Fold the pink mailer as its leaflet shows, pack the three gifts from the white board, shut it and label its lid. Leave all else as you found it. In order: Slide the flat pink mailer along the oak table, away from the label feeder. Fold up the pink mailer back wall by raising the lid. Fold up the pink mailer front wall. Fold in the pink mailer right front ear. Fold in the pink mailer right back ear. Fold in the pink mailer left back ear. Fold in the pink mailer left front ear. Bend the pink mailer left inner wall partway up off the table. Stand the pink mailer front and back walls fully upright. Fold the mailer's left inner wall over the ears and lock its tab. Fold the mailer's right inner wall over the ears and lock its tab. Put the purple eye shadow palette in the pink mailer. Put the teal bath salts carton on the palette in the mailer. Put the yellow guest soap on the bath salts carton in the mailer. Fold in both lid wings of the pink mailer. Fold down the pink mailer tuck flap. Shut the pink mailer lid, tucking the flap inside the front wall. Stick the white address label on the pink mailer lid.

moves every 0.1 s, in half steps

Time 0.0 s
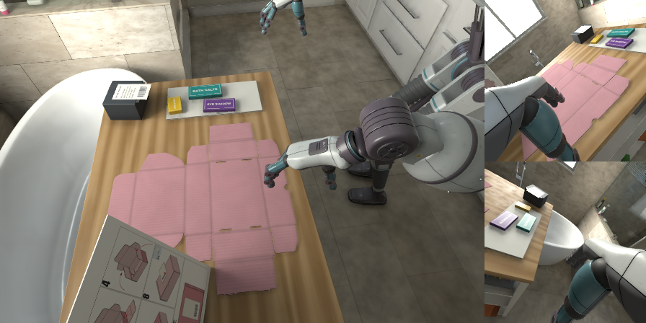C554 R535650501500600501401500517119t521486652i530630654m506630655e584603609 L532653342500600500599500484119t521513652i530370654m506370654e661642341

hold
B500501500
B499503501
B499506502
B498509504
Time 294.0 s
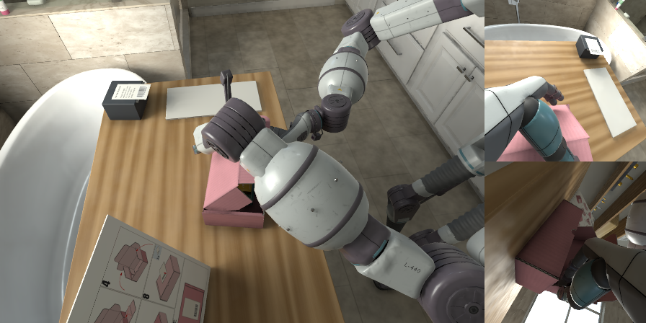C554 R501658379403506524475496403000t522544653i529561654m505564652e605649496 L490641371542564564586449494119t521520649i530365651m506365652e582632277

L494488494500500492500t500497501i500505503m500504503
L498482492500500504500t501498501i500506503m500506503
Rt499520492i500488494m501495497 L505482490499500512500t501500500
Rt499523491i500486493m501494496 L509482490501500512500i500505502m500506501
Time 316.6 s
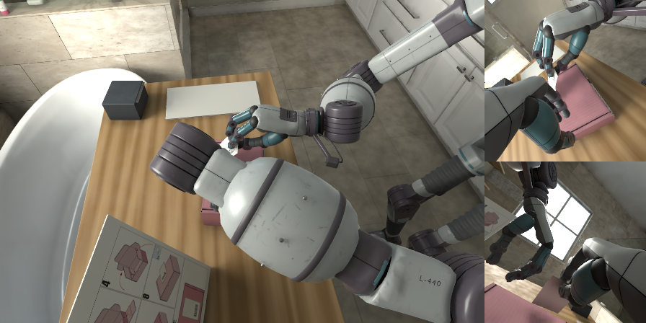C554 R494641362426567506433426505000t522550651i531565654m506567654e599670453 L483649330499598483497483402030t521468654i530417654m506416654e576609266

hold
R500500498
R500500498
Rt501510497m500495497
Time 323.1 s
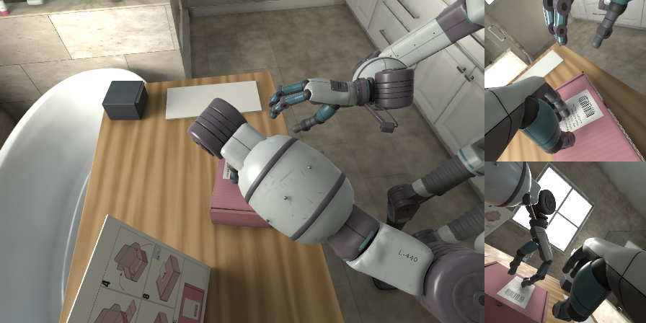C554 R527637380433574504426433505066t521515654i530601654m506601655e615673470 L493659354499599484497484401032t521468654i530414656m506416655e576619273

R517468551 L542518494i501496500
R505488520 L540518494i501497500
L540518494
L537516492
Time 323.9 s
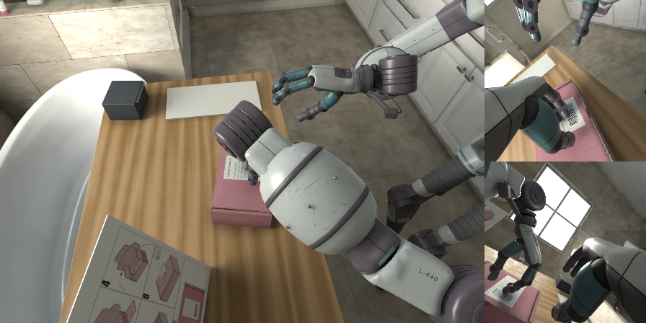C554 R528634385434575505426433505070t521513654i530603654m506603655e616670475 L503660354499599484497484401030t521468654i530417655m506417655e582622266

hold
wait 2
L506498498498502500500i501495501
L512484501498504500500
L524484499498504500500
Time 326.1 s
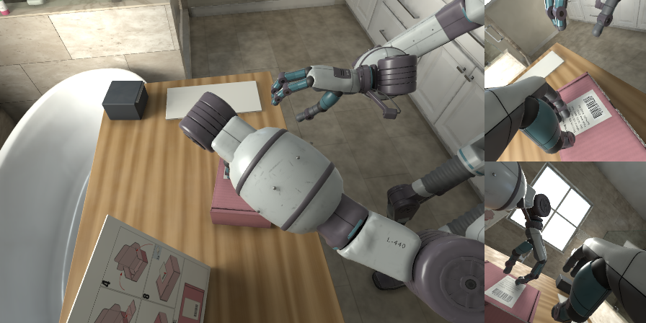C554 R528634385434575505426433505070t521513654i530603654m506603655e616670475 L489659357499599483494483402030t521468654i530417655m506417655e574617278

L502516498
L502514498
L500514498
L500514498
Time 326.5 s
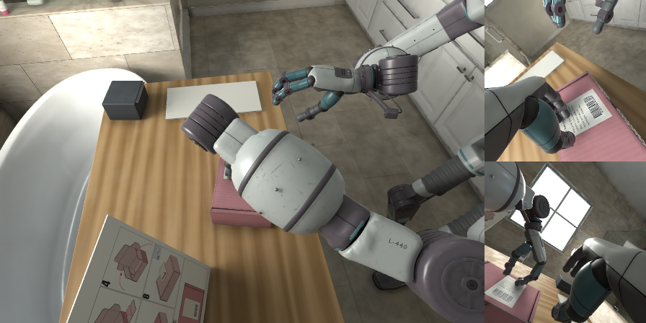C554 R528634385434575505426433505070t521513654i530603654m506603655e616670475 L490659357499599484494484402029t521468654i530419654m506418654e574618278

Li500498501
Li500497501m500497501
hold
Li500496501
L500506496m500497501
L500492496
L503470488t500503500i501492502m501494501
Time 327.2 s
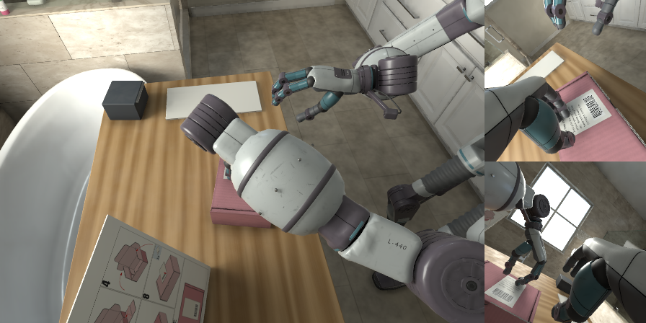C554 R528634384434575505426433505070t521513654i530603654m506603655e616671475 L490659357499599483494483402031t521468654i530416655m506416655e574618278

L505438474t500506500i501491501m501492500
R502498500 L513426449t500509500i500492500m500491500e506466456
L522442425t500511500i500492499m499491499e517472439
L525460407t500512500i500491499m499491500
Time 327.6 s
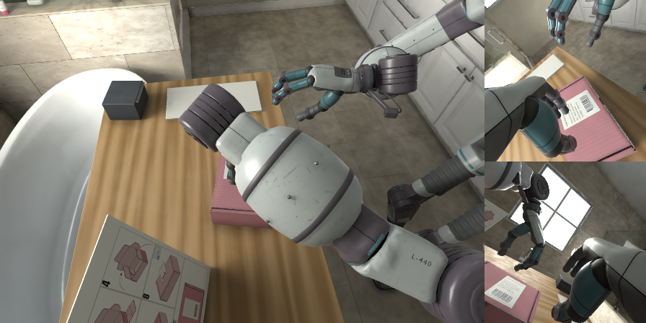C554 R528634385434575505426433505070t521513654i530603654m506603655e616670475 L493646346498598483494483402052t521477654i530405655m506405655e576612270

L524468401t500512500i500490500m500490500
L522468399i500493500m500493500
L524470401
L525468403
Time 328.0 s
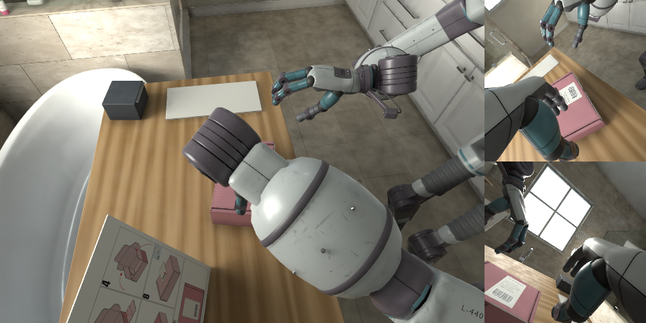C554 R528634384434575505426433505070t521513654i530603654m506603655e616670475 L497639326498599483494483402070t521487654i530397655m506397655e583611256

L525468403e535480440
L518474423
L508486458
hold
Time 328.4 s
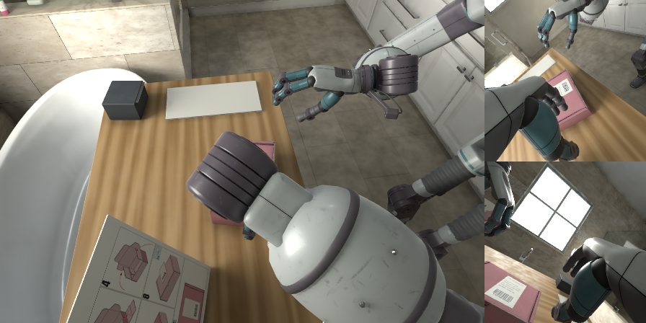C554 R528634384434575505426433505070t521513654i530603654m506603655e616670475 L501635313498599483494483402070t521487654i530397655m506397655e589608246

hold
hold
hold
hold
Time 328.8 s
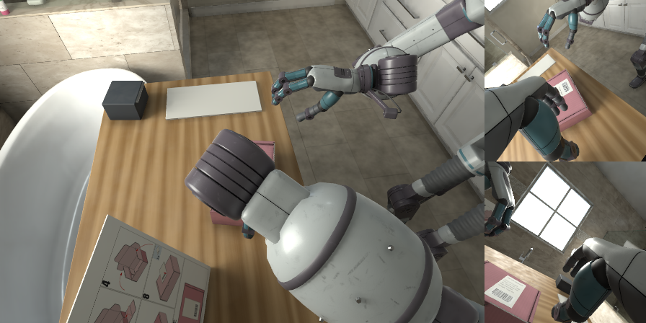C554 R528634385434575505426433505070t521513654i530603654m506603655e616670475 L501635313499599483494483402070t521487654i530397655m506397655e589608247

hold
L500502500
hold
hold
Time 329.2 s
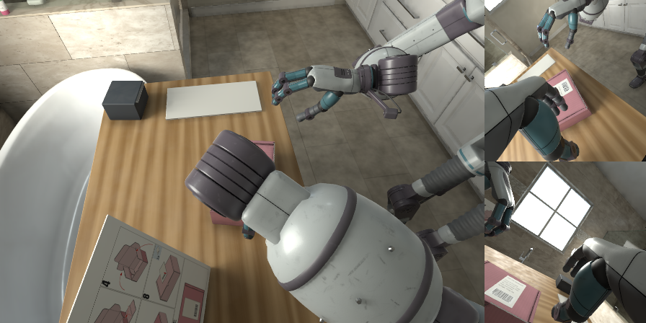C554 R528634385434575505426433505070t521513654i530603654m506603655e616670475 L501635313499599483494483402070t521487654i530397655m506397655e589608247

hold
hold
hold
hold
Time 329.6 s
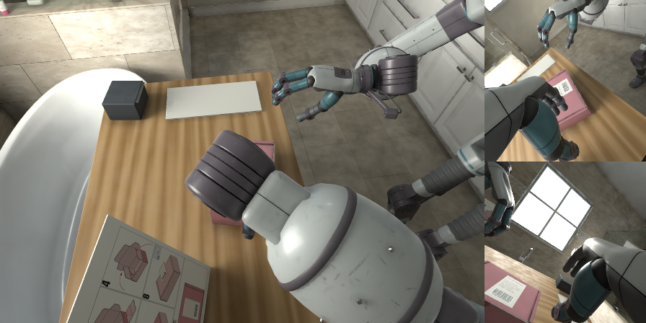C554 R528634384434575505426433505070t521513654i530603654m506603655e616670475 L501635313499599483494483402070t521487654i530397655m506397655e589608247

hold
hold
hold
hold
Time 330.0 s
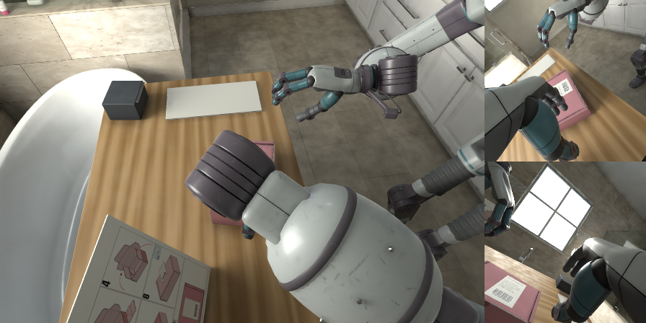C554 R528634384434575505426433505070t521513654i530603654m506603655e616670475 L501635313499599483494483402070t521487654i530397655m506397655e589608247

done
